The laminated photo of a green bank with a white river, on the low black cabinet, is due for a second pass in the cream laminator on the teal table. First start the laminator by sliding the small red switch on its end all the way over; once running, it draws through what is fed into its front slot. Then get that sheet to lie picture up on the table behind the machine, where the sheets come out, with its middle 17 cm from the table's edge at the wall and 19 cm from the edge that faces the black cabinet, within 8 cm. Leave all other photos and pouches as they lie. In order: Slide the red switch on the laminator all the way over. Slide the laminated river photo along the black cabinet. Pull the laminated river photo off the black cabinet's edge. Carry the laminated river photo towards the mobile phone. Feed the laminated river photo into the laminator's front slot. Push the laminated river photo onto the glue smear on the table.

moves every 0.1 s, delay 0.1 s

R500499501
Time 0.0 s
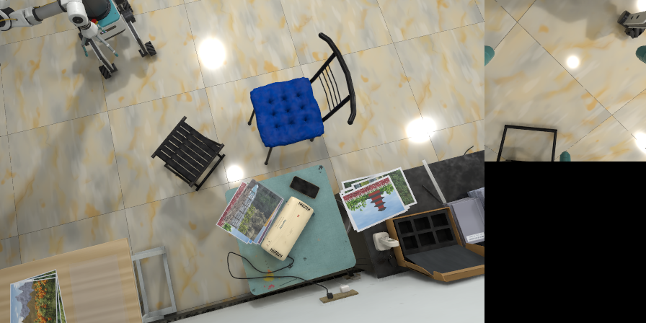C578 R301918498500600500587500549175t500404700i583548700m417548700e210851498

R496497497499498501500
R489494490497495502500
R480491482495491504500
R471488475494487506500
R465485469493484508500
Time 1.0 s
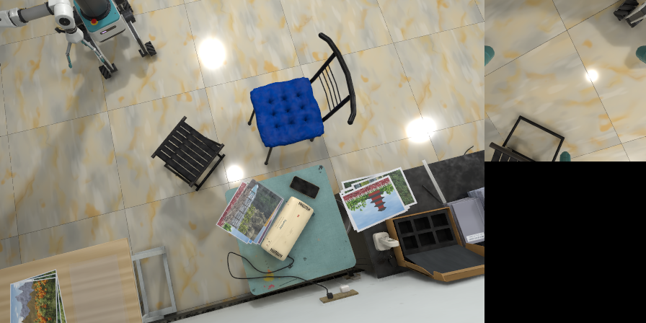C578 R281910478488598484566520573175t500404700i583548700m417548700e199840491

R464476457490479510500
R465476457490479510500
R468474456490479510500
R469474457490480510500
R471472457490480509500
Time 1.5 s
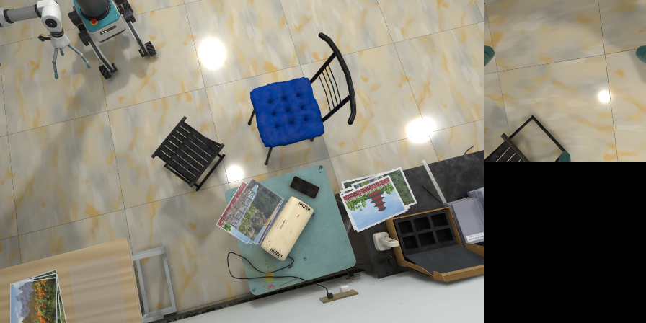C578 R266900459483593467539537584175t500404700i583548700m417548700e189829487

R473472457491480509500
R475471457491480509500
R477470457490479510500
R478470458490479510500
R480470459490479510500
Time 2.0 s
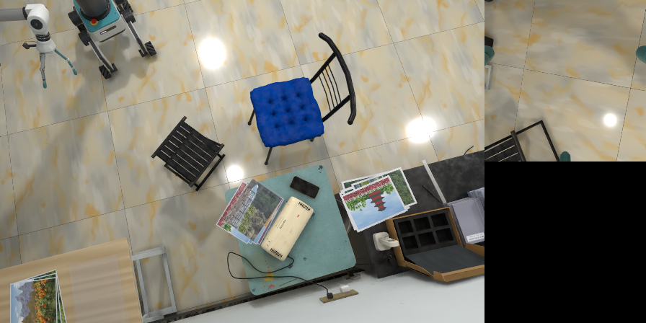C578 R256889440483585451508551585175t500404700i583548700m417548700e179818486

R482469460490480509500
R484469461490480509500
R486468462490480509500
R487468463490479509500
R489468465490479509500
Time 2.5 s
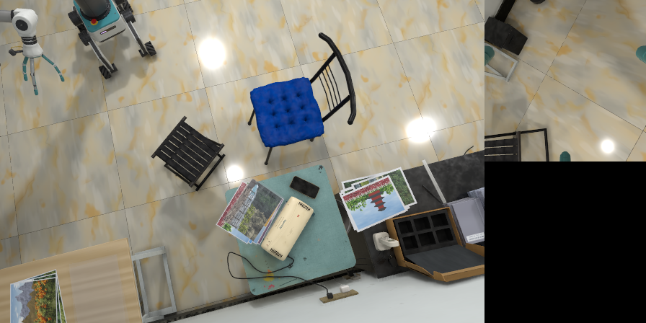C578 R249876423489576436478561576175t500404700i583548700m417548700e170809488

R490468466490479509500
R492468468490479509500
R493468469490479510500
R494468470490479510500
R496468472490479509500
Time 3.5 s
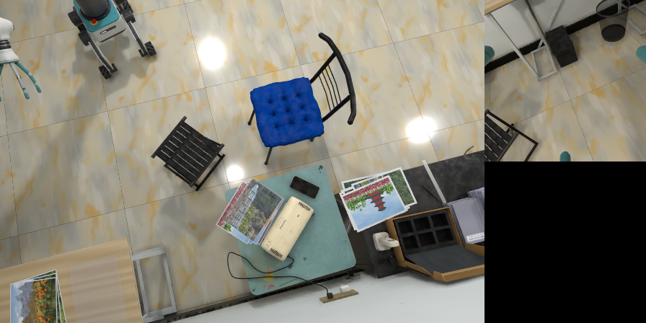C578 R246852398513558419430563534175t500404700i583548700m417548700e156796495

R500471483490479509500
R501473485490480509500
R500474487491481508500
R501477490492483507500
R501480492494486506500
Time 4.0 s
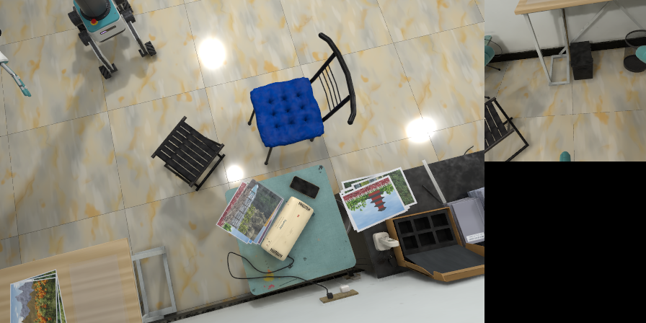C578 R247841391529550418417556505175t500404700i583548700m417548700e151792500

R501486494495490504500
R501490497497494502500
hold
hold
R500498501
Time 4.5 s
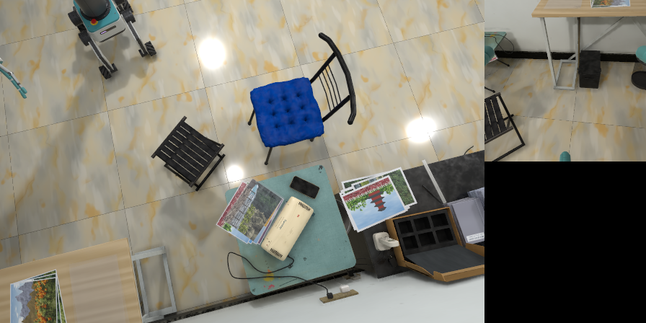C578 R248836388537547420414551490175t500404700i583548700m417548700e149790501

hold
hold
B505501503
B512504507
B520507511
B527509515
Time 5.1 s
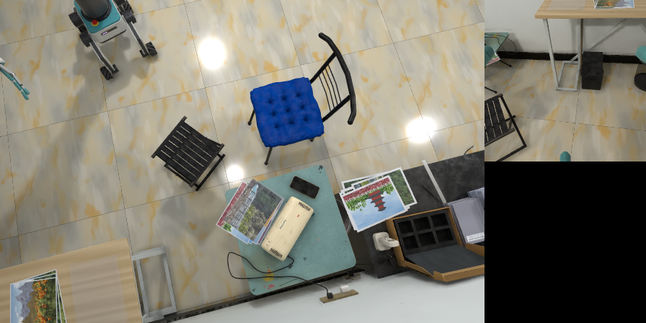C578 R252836385539547421415551488175t500404700i583548700m417548700e152790499

B535511520
B541514524
B547516527
B553518530
B558519533
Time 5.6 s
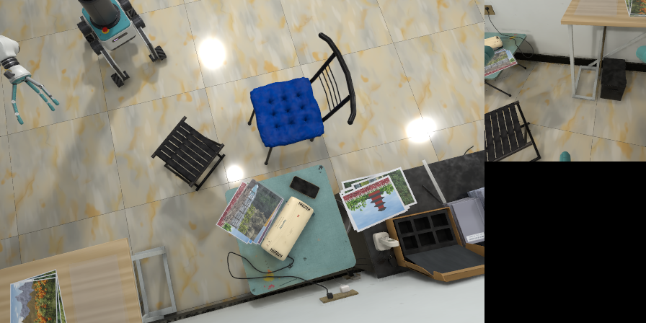C578 R288836371545547424416551481175t500404700i583548700m417548700e176790477

B561521536
B564522537
B566523538
B567523539
B567523539
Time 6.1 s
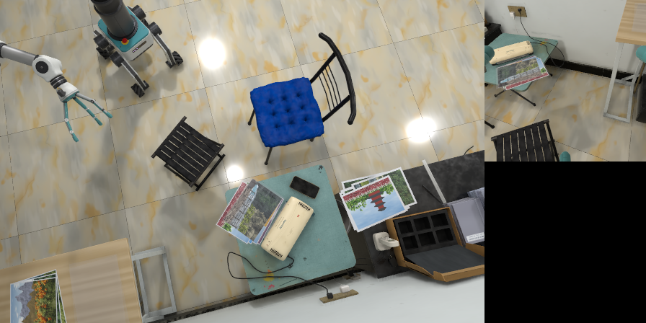C578 R348836354555547431419551470175t500404700i583548700m417548700e220790445

B566523539
B565522538
B562521536
B558520534
B554519531
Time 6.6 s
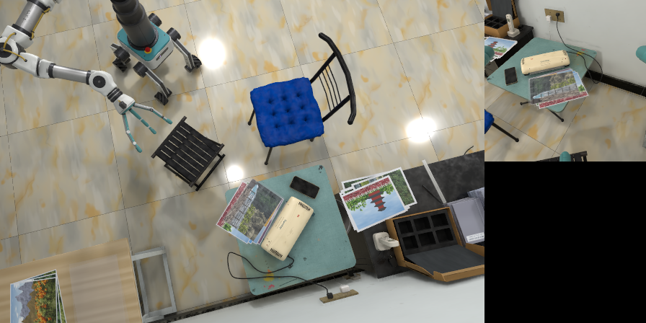C578 R405836346564547439424551460175t500404700i583548700m417548700e272790417

B549517528
B543514525
B537512522
B530509518
B522507513
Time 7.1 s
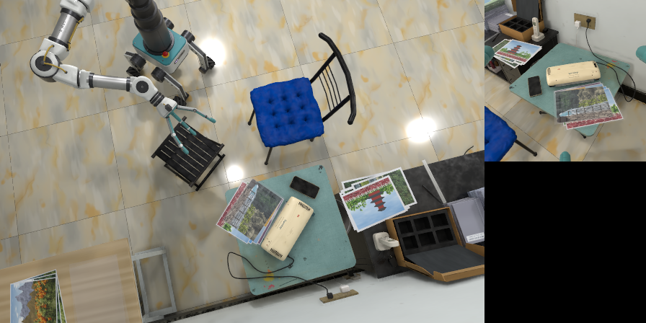C578 R454836346570547446429551452175t500404700i583548700m417548700e311790402

B514505508
B507502504
B505500502
B510498502
B518497504
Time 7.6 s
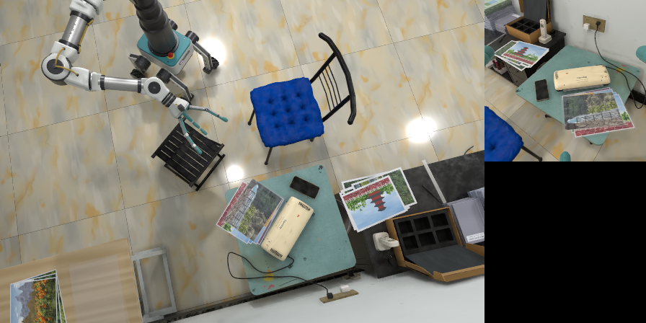C578 R464835346571547448430551450175t500404700i583548700m417548700e322790398

B528496506
B537496508
B544495509
B551494511
B557493513
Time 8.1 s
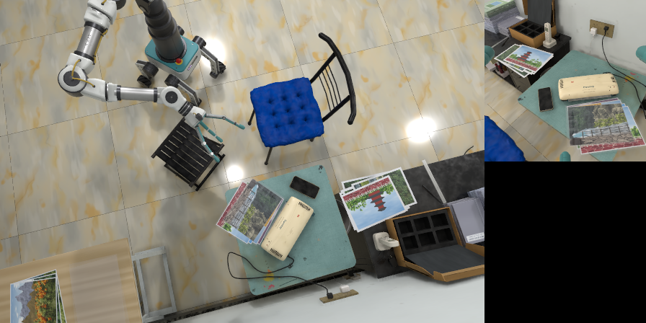C578 R484836337573547450431551448175t500404700i583548700m417548700e339790387

B562493514
B565492514
B568492515
B570492516
B570492516
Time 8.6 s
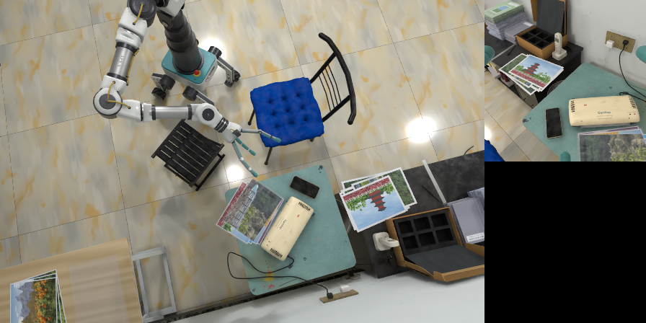C578 R522836321575547454434551444175t500404700i583548700m417548700e374790364

B569492515
B566492515
B563493514
B559493514
B554494512
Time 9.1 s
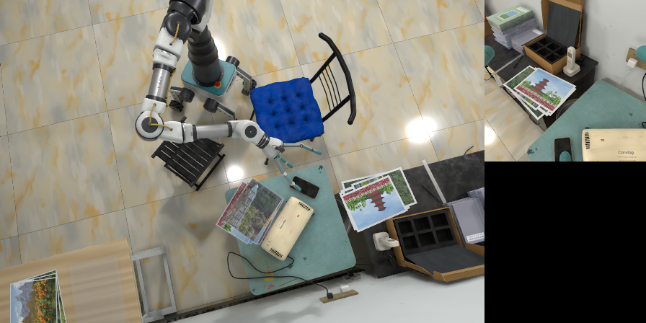C578 R563836308578547458437551441175t500404700i583548700m417548700e413790342

B547494511
B540495509
B532496507
B523497505
B514498503
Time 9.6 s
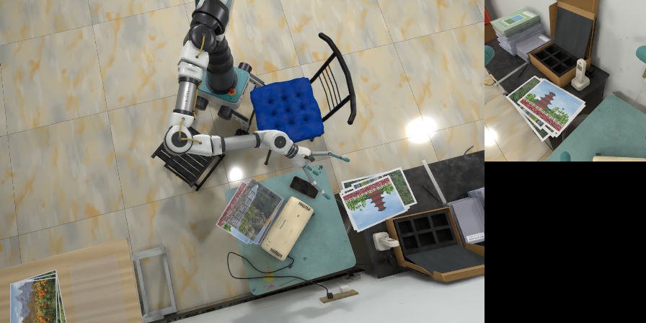C578 R589836301579547461440551439175t500404700i583548700m417548700e439790329

hold
hold
hold
R500500501
R500505501e500506500
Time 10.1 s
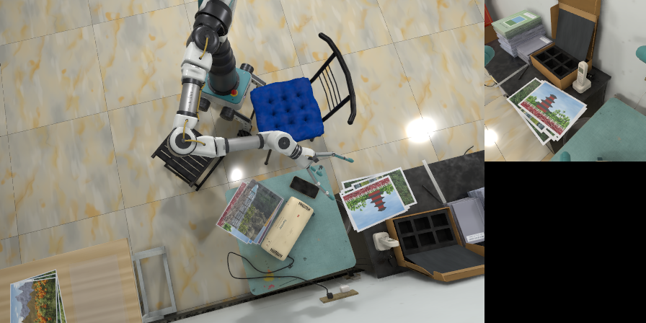C578 R591836301579547461440551438175t500404700i583548700m417548700e443790327

R500510501e501511499
R500516501e501518499
R500523501500500501500e501523499
R500528501e501525499
R499528501e501524498
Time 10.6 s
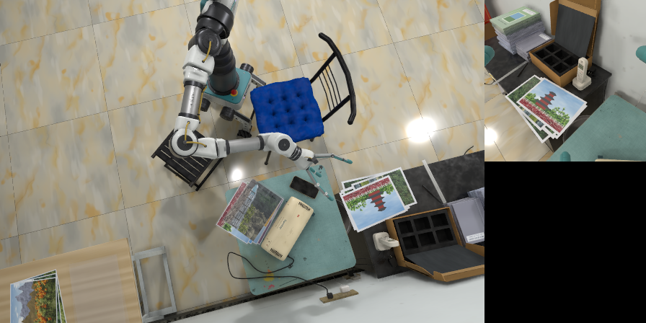C578 R591842300579547461440551438175t500404700i583548700m417548700e443794327

R500528501e501525498
R500527501500500500500e501525498
R500525501e501523498
R499523501e501521498
R500522501e501520498
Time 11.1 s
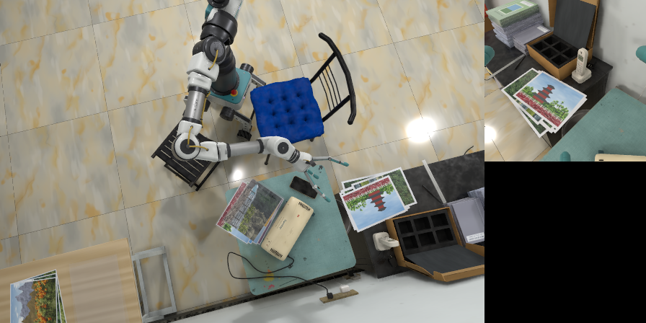C578 R591854300579548461439550439175t500404700i583548700m417548700e444804326

R500522502e501519498
R500520501e501518498
R499521501500500500500e501518498
R499523501e502518498
R500523502e502517497
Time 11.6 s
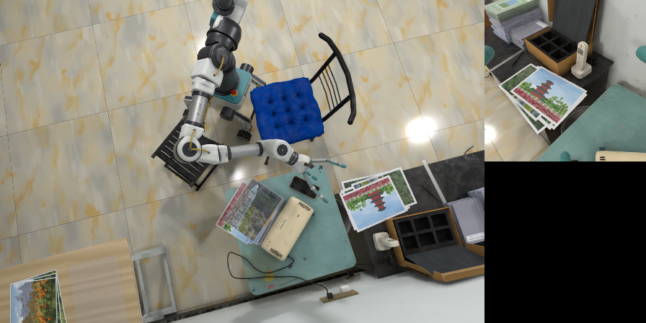C578 R591864300579548461439550439175t500404700i583548700m417548700e444812325

R500522501e502517498
R500524501500500500500e503518497
R500525501e503518497
R499524501e503517498
R499523501e504516497
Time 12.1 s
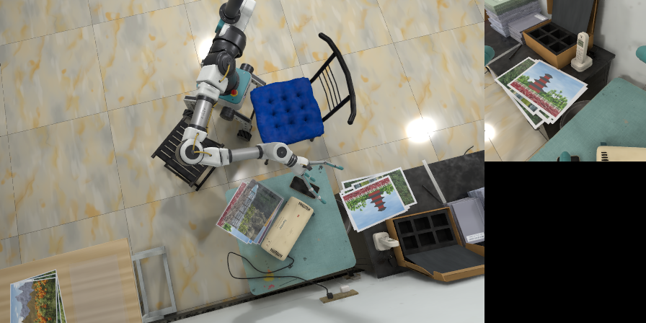C578 R591874300579548461439550439175t500404700i583548700m417548700e445819324

R499525501e504514497
R500526502e505513498
R500526501e506512498
R500526501e507511498
R500525501e507509498
